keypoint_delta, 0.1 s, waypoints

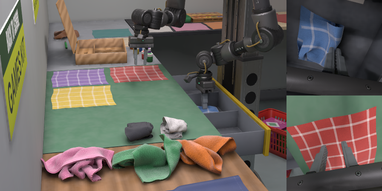R -21 560 1994, -5 100 -1, -98 -5 -18, 33. L 264 722 1836, 3 99 -10, -18 11 98, 2. Base. Camera 1437, 0 34 94, 100 1 0

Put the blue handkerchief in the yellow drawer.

R502500500497501499497500499 L500510510497499504495501513 B500500500
